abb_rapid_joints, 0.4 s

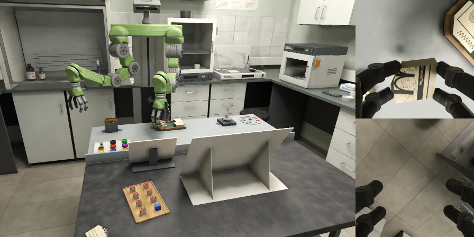R joints 46 -35 88 63 113 157 11, 327 -449 96, 0 0 -100, 57 82 0, 74, tips 18 -45 147, 18 45 147, -18 45 147, -18 -45 147. L joints -11 14 49 53 112 157 87, 569 104 95, 0 0 -100, -81 59 0, 38, tips 18 31 146, 18 -24 146, -18 -32 146, -18 29 146. Torso joints 718. Base. Camera 1879 126 637, -93 6 -37, 5 100 2
T_ROB_R: MoveAbsJ [45.8,-34.8,88.3,62.8,112.7,156.6,11.4], vmax, fine, tool0;
T_ROB_R: g_MoveTo 73.8;
T_ROB_R: Set_thumb [18.4,-45.0,146.5];
T_ROB_R: Set_index [18.4,44.8,146.7];
T_ROB_R: Set_middle [-18.4,44.6,146.8];
T_ROB_R: Set_ring [-18.4,-45.4,146.8];
T_ROB_L: MoveAbsJ [-10.9,13.9,48.7,53.5,111.9,157.2,86.6], vmax, fine, tool0;
T_ROB_L: g_MoveTo 38.4;
T_ROB_L: Set_thumb [18.3,30.7,146.3];
T_ROB_L: Set_index [18.4,-23.7,145.9];
T_ROB_L: Set_middle [-18.4,-32.2,146.2];
T_ROB_L: Set_ring [-18.4,29.5,146.1];
Set_torso [717.9];
Set_base [0.0,0.0,0.0];

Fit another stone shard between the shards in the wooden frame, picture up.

T_ROB_R: MoveAbsJ [45.8,-34.7,88.2,62.8,112.7,156.6,11.4], vmax, fine, tool0;
T_ROB_R: Set_thumb [18.4,-45.6,146.5];
T_ROB_R: Set_index [18.4,44.7,146.7];
T_ROB_R: Set_middle [-18.4,44.9,146.8];
T_ROB_R: Set_ring [-18.4,-45.6,146.9];
T_ROB_L: MoveAbsJ [-10.9,14.0,48.6,53.4,111.9,157.2,86.6], vmax, fine, tool0;
T_ROB_L: g_MoveTo 23.5;
T_ROB_L: Set_thumb [18.3,17.5,142.8];
T_ROB_L: Set_index [18.4,-5.3,139.4];
T_ROB_L: Set_middle [-18.4,-11.5,140.4];
T_ROB_L: Set_ring [-18.4,11.6,141.2];
Set_base [-1.4,-77.8,8.1];
